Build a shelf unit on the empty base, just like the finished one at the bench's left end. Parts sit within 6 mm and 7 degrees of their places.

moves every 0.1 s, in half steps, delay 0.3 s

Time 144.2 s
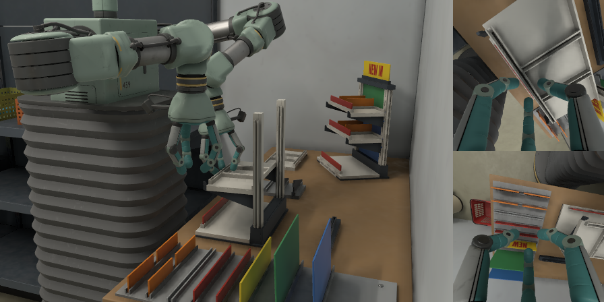C513 R483559479498600500566501575036t500474647i522513647m478513647e430504435 L499578543517598493591482464036t500526646i523487646m478487647e528486594

R549510476500452498500 L552474601
R549510476498452498500 L563486619
R550510474498452498500 L569492626e510488657
R548508474498452498500 L571494626e498488659
R548508474498452498500 L571494626e486490659
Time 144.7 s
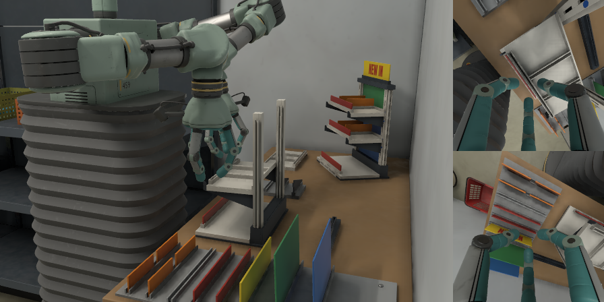C513 R493561474500600500538500592036t500474647i522513647m478513647e434503437 L505569556517598493591481464036t500526646i523487646m478487647e531478614

R548508474498452498500 L571494626e475500664
R550510474498452498500 L570492628e466524673
R550510474498452498500 L570492628e455546676
R548510474498452498500 L572494628e446564673
R548510474498452498500 L569494624e436556651
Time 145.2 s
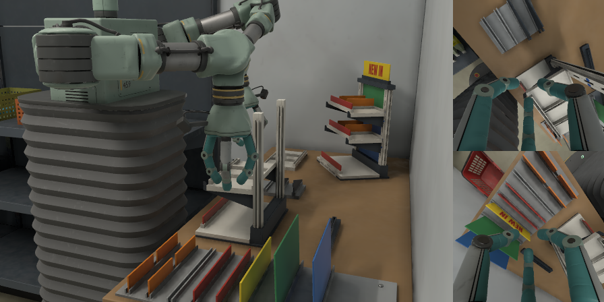C513 R503563468501600499505501600036t500474647i522513647m478513647e440502439 L519568582517598493591482464036t500526646i523487646m478487647e528477648

R548510472499452496500 L566494617e433554631
R548510472498452498500 L554494600e441544597
R548510472498454498500 L541494574e458534563
R548510472496454498500 L524496545
R548510472496452498500
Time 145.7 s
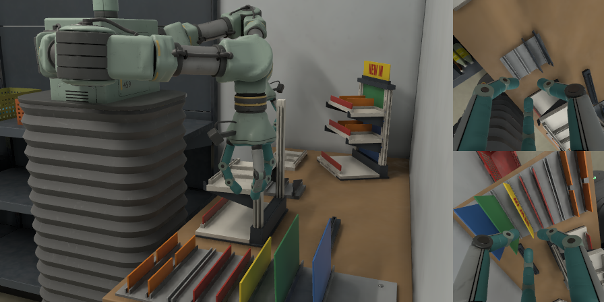C513 R514566462502600499471501596036t500474647i522513647m478513647e446502442 L534567607517598493591482464036t500526646i523487646m478487647e515488680

R548510472496452498500
R548510472498452498500
R548510472496452498500
R548510472496452498500
R548510472496452498500
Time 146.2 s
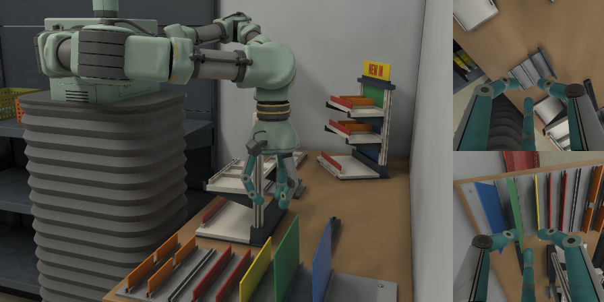C513 R525568457504600499440503580036t500474647i522513647m478513647e454502446 L539567615517598493591482464036t500526646i523487646m478487647e511491685

R548510472496452498500
R546510474496454498500
R541508475496456498500
R535506480496464499500
R524504485498472500500
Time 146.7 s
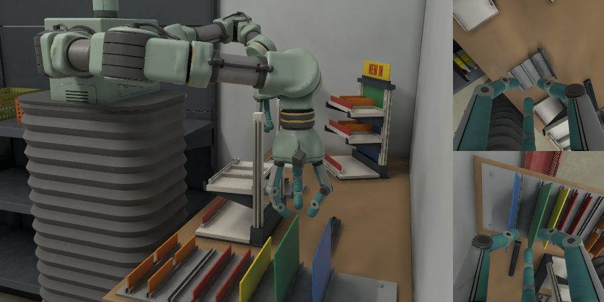C513 R535571451505600498417505555036t500474647i522513647m478513647e462503452 L539567615517598493591482464036t500526646i523487646m478487647e511491685

R515502492498482500500
hold
R500498498
hold
hold
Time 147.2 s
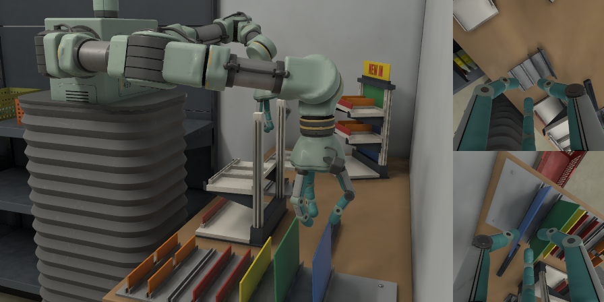C513 R542573447506600498407506536036t500474647i522513647m478513647e468505457 L539567615517598493591482464036t500526646i523487646m478487647e512491685

hold
hold
hold
hold
hold
R496496501 L496496498
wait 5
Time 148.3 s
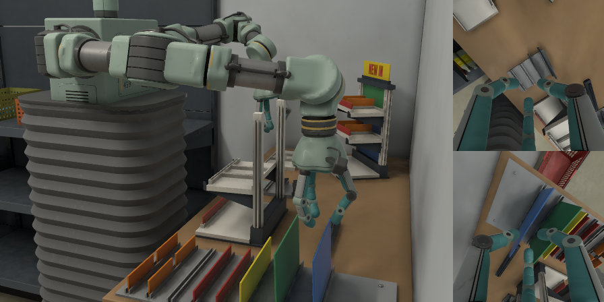C513 R542573447506600498407507535036t500474647i522513647m478513647e469505458 L539567615517598493591482464036t500526646i523487646m478487647e512491685

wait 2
R496506499t500506500i496498500m505497500
R496516499
R498532500t500506500i496498500
R500542500500502498500t500506500i496497500m505497500
R500548500t500506500i496497500m505497500
R498546500t500506500i496497500m505497500
R498534500t500506500i495498500m505497500
R498524500t500506500i495498500m505497500
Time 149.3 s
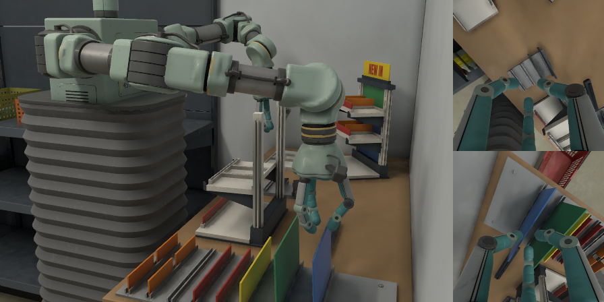C513 R542577447506600498407507535024t500481647i518511647m483510647e469507458 L539567615517598493591482464036t500526646i523487646m478487647e512491685

Rt500506500i495498500m505497500
R496504499t500506500i495497500m505497500
Rt500500499i495497499m506496499
Rt500502499i499498499m504496499
Rt500511494i489493493m512491492
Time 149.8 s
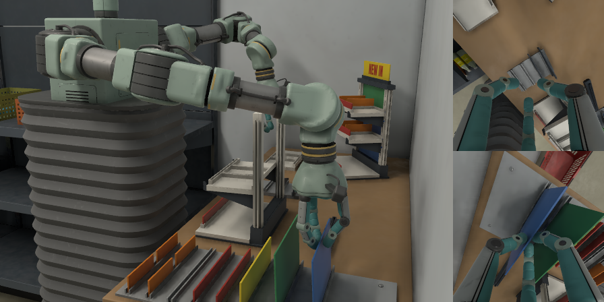C513 R543584447507600498407507536008t500490647i512507647m490507647e470512459 L539567615517598493591482464036t500526646i523487646m478487647e512491685

Rt500521489i480488486m520487484
Rt500526483i474484479m527483476
R496496499i477484480m525482477
R496488501t500524484
R494476501t500523485i478483481m524481478
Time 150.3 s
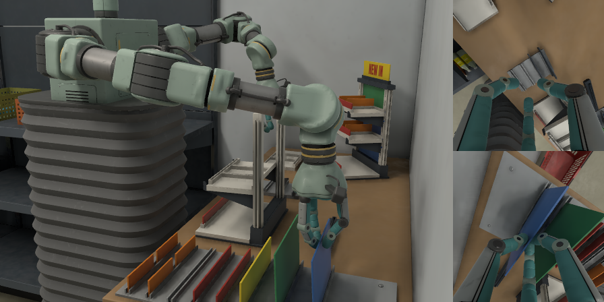C513 R543585446507600498407507536000t500492647i506506645m495506646e470512459 L539567615517598493591482464036t500526646i523487646m478487647e512491685

R494454503
R491436505
R490418515
R488410529
R487402551500500502500
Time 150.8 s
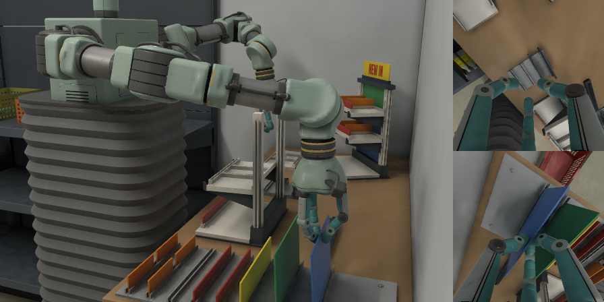C513 R543579447507600497407507536000t500492646i506506645m495506646e469509458 L539567615517598493591482464036t500526646i523487646m478487647e512491685

R487400573i479482482m523480478
R488398593498500504500
R487398603498500504500
R488400609498500504500
R488400609498500504500
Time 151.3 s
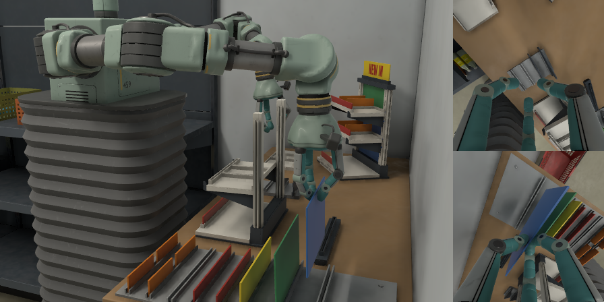C513 R541560457506600497407507536000t500492646i506505645m495505646e466496456 L539567615517598493591482464036t500526646i523487646m478487647e512491685

R490402612498500504500
R490402612498500504500
R490404614498500504500
R487406615t500524484i480482482m522479477
R483408615498500504500
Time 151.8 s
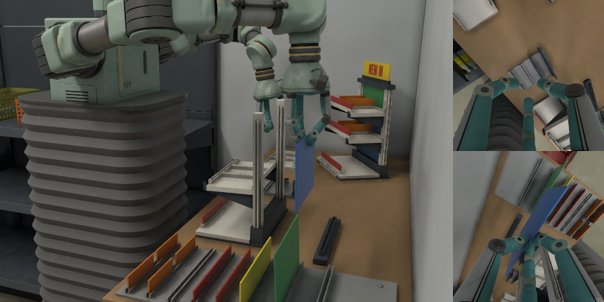C513 R539540480504600494407505536000t500492646i506505645m495505646e469482462 L539567615517598493591482464036t500526646i523487646m478487647e512491685

R481410617
R477412616498500504500
R473416618
R467418617498500504500
R463420616i481482483m522479478
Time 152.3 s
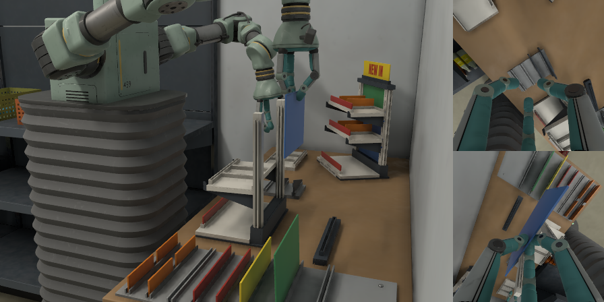C513 R537523501502600493407504536000t500492646i506505645m495505646e472472472 L539567615517598493591482464036t500526646i523487646m478487647e512491685

R462426612
R463432604500500502500
R469448583
R477462557500500502500
R486480530t500525484m521479479
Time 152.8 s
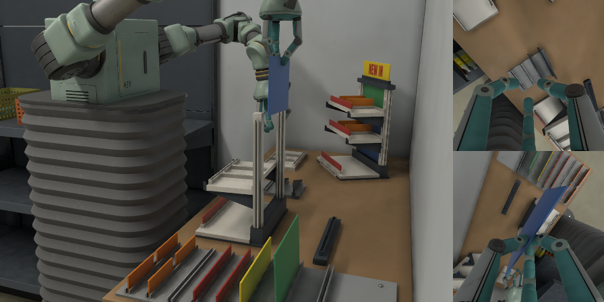C513 R530506528500600491407503536000t500492647i506505645m495505646e475458489 L539567615517598493591482464036t500526646i523487646m478487647e512490685

hold
Ri482482484m521478479
hold
hold
hold
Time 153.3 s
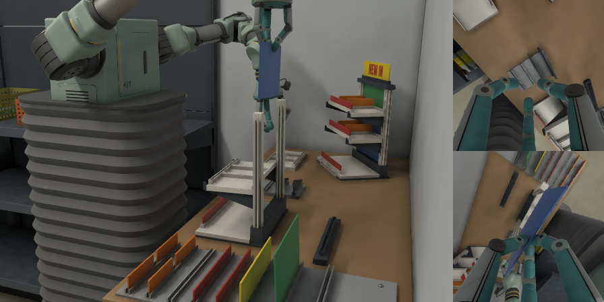C513 R527502536499600491407502536000t500492647i506505645m495505646e475454495 L539567615517598493591482464036t500526646i523487646m478487647e512490684

hold
hold
hold
R497498496t500525483i483482485m520478479
hold
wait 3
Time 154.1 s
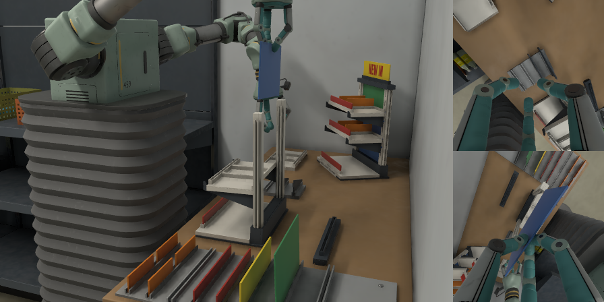C513 R527502535499600491407502536000t500492647i506505645m495505646e475454495 L539567615517598493591482464036t500526646i523487646m478487647e512490685

hold
hold
Rt500526483i484482486m519478480
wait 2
R496496498498502500500
R497498496498502498500
R497506496
R496516498
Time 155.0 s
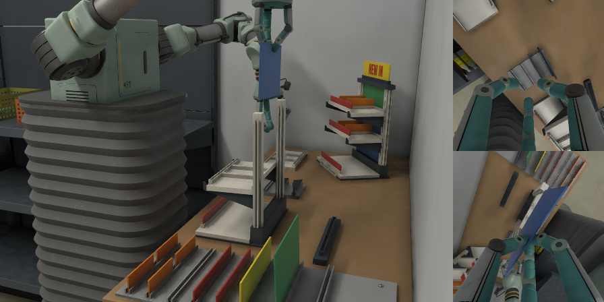C513 R527502535499600491407502536000t500492647i506505645m495505646e475454494 L539567615517598493591482464036t500526646i523487646m478487647e512490685

R496524498t500526482i485481486m518477480
R498524500
R499516504
R501508508
R498504504504500499500
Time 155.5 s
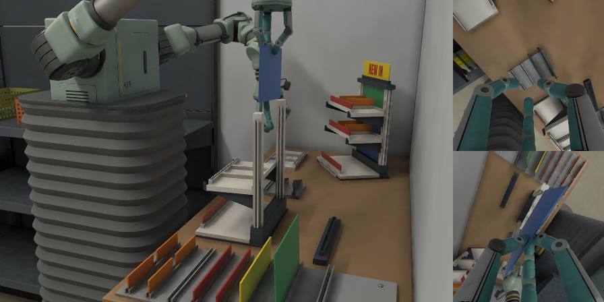C513 R527504535500600490407503537000t500492647i506505645m495505646e476456493 L539567615517598493591482464036t500526646i523487646m478487647e512490685

R495504495509500495500
R492508487513500496500i486482487
R490508483513500494500
R492510485511500495500
R493512489508500497500i487482487m517477481
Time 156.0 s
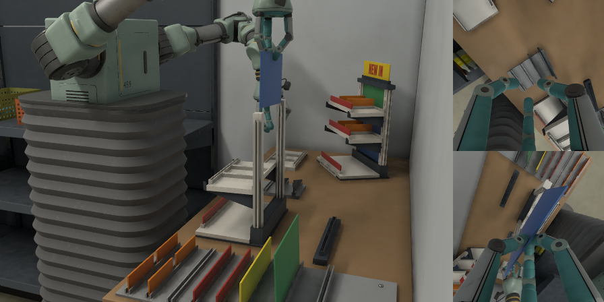C513 R528507536500600492407503537000t500491647i506504645m495504646e477458492 L539567615517598493591482464036t500526646i523487646m478487647e512490685

R493514491
R495518493
R495518495
R497518496
hold
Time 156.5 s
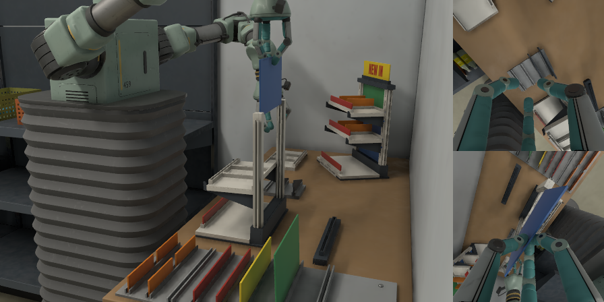C513 R527510533503600499407503537000t500491647i506504645m495504646e476462485 L539567615517598493591482464036t500526646i523487646m478487647e512490685

R496504498
hold
hold
R496498499t500527481i488481487
hold
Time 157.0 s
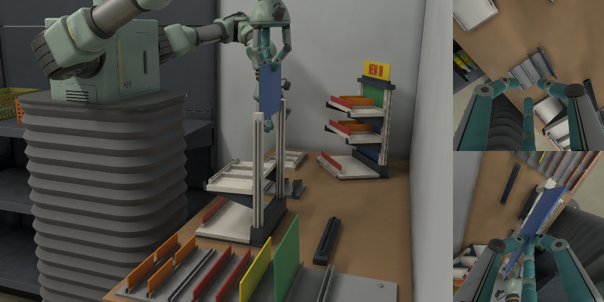C513 R527513533503600499407503537000t500491647i507504645m495504646e476464483 L539567615517598493591482464036t500526646i523487646m478487647e512490685

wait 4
R496518499
R496538498
R498564498e520552486
R498576498
R498586500
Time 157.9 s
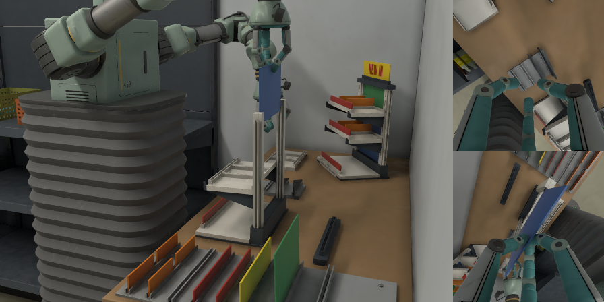C513 R527516533503600499407503537000t500491647i507504645m495504646e477466482 L539567615517598493591482464036t500526646i523487646m478487647e512490685

R498588498
R498588498
R496586498
R496586498
R498586498
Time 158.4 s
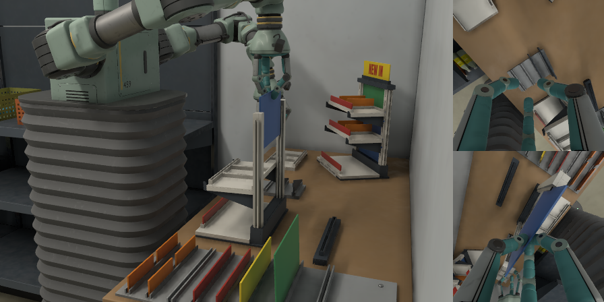C513 R527533533503600499407503537000t500491647i507504645m495504646e480478479 L539567615517598493591482464036t500526646i523487646m478487647e512490685

R498588498i488481488m516477482
R498588500
R498588500
R498586500
R498586498
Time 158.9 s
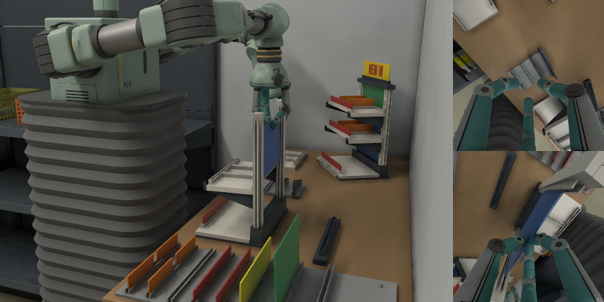C513 R527550532503600499407503537000t500491647i507504645m495504646e482488477 L539567615517598493591482464036t500526646i523487646m478487647e512490685

R498584498
R498570498
R498550500
R498528500
R496516499
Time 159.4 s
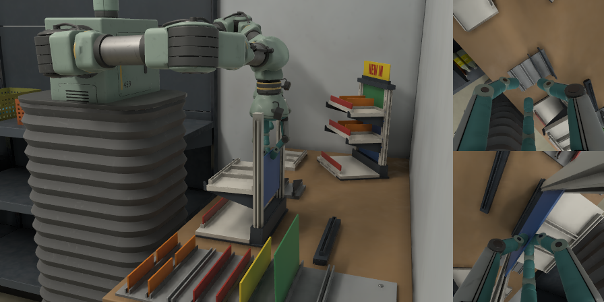C513 R528570532503600499407503537000t500491647i507504645m495504646e484502477 L539567615517598493591482464036t500526646i523487646m478487647e512490685

hold
R496500498
hold
hold
hold
hold
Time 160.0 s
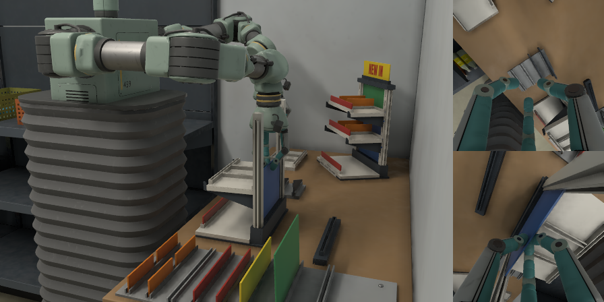C513 R528574533503600499407503537000t500491647i507504645m495504646e484505477 L539567615517598493591482464036t500526646i523487646m478487647e512490685

hold
Rt500515492i493492495m510491493
Rt500501500i499500500m501500500
Rt500498500i501501500m499501500
Rt500497500i503501500m498500500
Rt500497499i504501499m497501499
Rt500493499i508503500m492503499
R498498500t500484499i514507501m483508500
Rt500487499i512506501m486507500
Rt500492500m491505501
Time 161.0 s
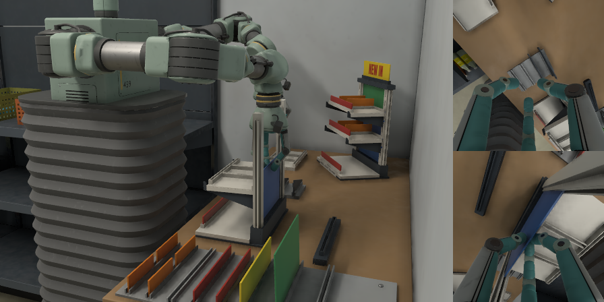C513 R527574532503600499407503537007t500487647i509506645m492506646e484505477 L539567615517598493591482464036t500526646i523487646m478487647e512490685

hold
R498494500
R496486499
R496470499
R494452499
R488432500
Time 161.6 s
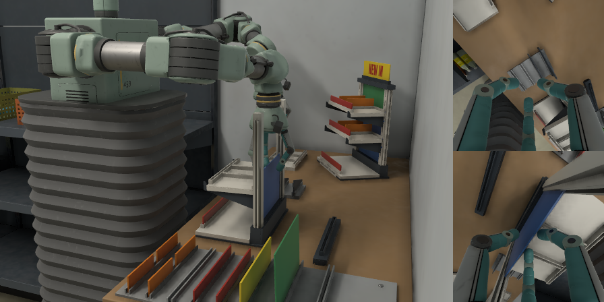C513 R528574532503600499407503537036t500474646i522513646m478513647e484505477 L539567615517598493591482464036t500526646i523487646m478487647e512490685

R477416503
R462412501
R440422494
R418450479
R400482465500500502500
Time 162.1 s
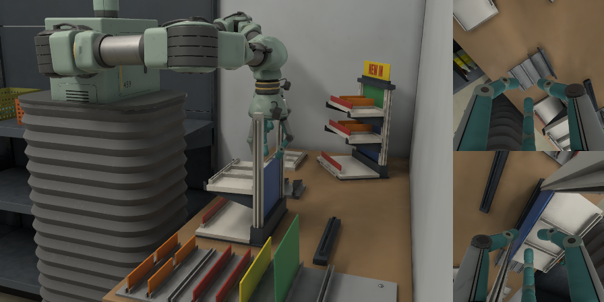C513 R526563533503600499407503537036t500474646i522513646m478513647e482496476 L539567615517598493591482464036t500526646i523487646m478487647e512490685

R391512450
R391536440
R395552434502498502500
R400560431
R406566428
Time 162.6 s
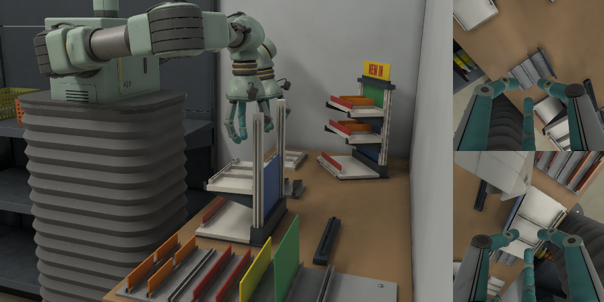C513 R511556529503600499407503537036t500474646i522513646m478513647e476493467 L539567615517598493591482464036t500526646i523487646m478487647e512490685

R411568426500500502500
R413574424
R417576425
R419580425
R423582426
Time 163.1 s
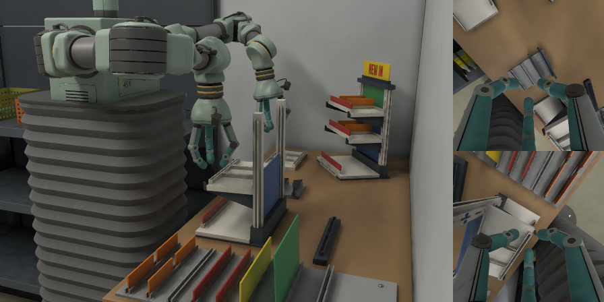C513 R489570513502600500407502536036t500474646i522513646m478513647e457503448 L539567615517598493591482464036t500526646i523487646m478487647e512490685

R424582430500500502500
R432576435
R443564444
R459548458
R473528474
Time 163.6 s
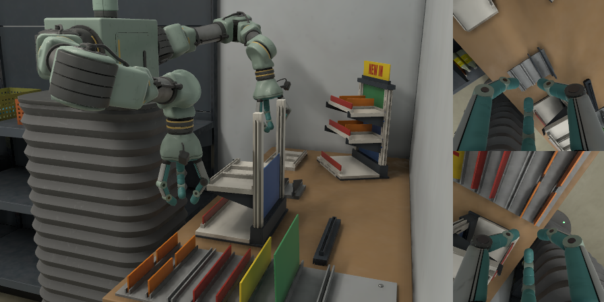C513 R474585499501600500407501536036t500474646i522513646m478513647e440511439 L539567615517598493591482464036t500526646i523487646m478487647e512490685

hold
R494502497
hold
hold
hold
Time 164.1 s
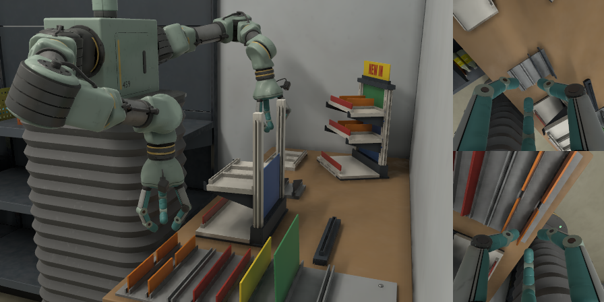C513 R466595490501600500407501536036t500474646i522513646m478513647e427516435 L538567614517598493591482464036t500526646i523487646m478487647e512490685

hold
hold
hold
hold
R500498502
R502498502
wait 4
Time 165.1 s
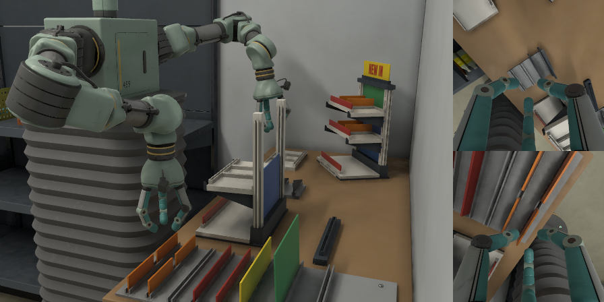C513 R466595491501600500407501536036t500474646i522513646m478513647e428516435 L539567615517598493591482464036t500526646i523487646m478487647e512490685

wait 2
R498506500t500505500i496498500m505497500
R498518500
R498534502t500505500m505497500
R498544502t500505500i496498500m505497500
R498548502t500505500i496498500m505497500
R498544500500498498500t500505500i496498500m505497499
R498534500t500505500i496498500m505497499
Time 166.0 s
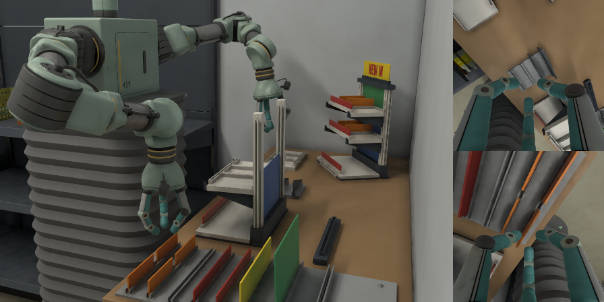C513 R467599491501600500407501536026t500479646i519511646m482511647e428519436 L539567615517598493591482464036t500526646i523487646m478487647e512490685

R498524500t500505500i496498500m505497500
R498512500500500500500t500505500i496498500
Rt500505500i496497500m504497500
Rt500505500i496497500m505497500
Rt500499500i496497500m500499500
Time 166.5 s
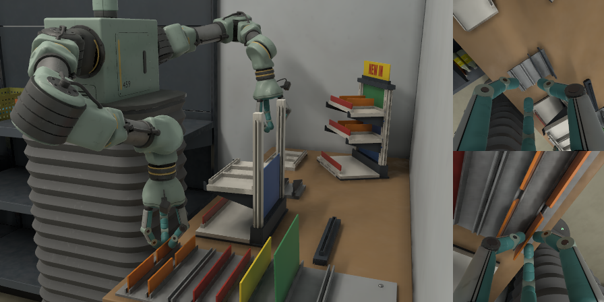C513 R467607491501600500406501535012t500487647i513508646m489507647e428523437 L539567615517598493591482464036t500526646i523487646m478487647e512490685

Ri495497500
Rt500499499
Ri495497499
Rt500506497i494496496m507496496
R498490502t500515492i484490488m518490488
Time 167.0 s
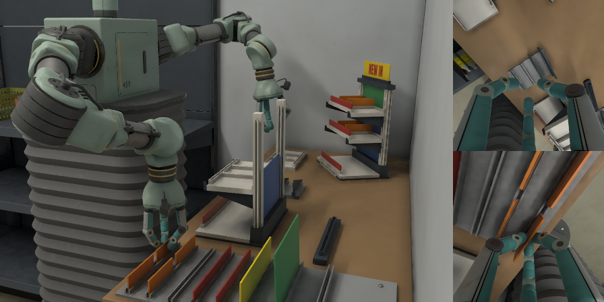C513 R467607491501600500407501536007t500487647i509505647m491506647e429523437 L539567615517598493591482464036t500526646i523487646m478487647e512490685

R498480502t500522487i476485479m526485479
R498460502t500523486i475484478m527484478
R500444502500502500500i475485478
R507428505500508500500m525485479
R519420510500516500500
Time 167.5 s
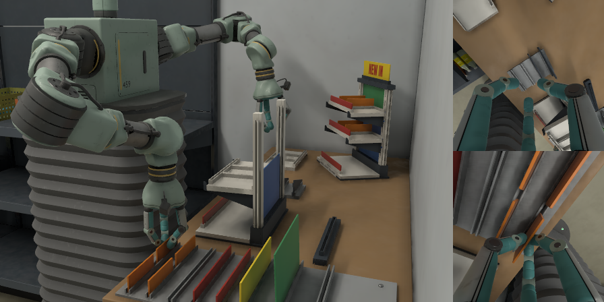C513 R467606491501600500407501536000t500489646i505504646m494504645e428523437 L539567615517598493591482464036t500526646i523487646m478487647e512490685

R534416518502526500500e536456505
R545414526502534500500e549460510
R553414531502542502500
R554414537500546502500
R553416541499548504500
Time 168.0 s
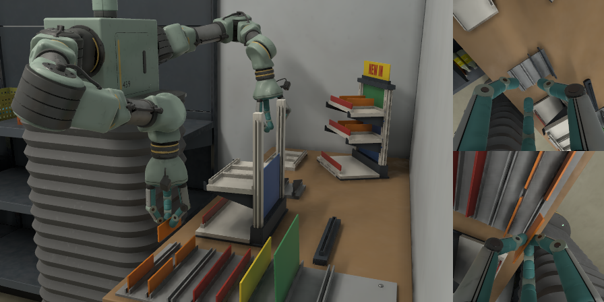C513 R470591493501600500410501544000t500490646i505504645m495504645e432514437 L538567614517598493591482464036t500526646i523487646m478487647e512490685

R549420545500548502500
R544426550500546502500
R539432555500546502500
R537440561499546504500
R536450565500548502500
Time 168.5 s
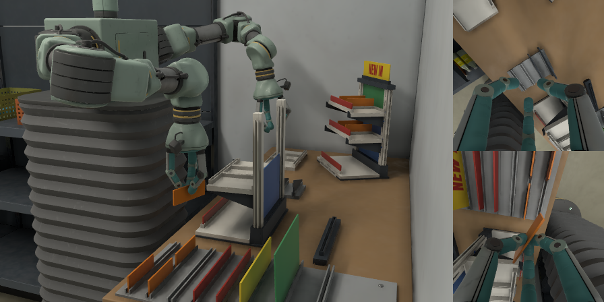C513 R481574501499600500430499571000t500490646i505504645m495504645e446508442 L539567615517598493591482464036t500526646i523487646m478487647e512491685

R536460569500548502500
R535470571500548502500
R537480573502548502500
R539488576502548502500
R543496574500548500500
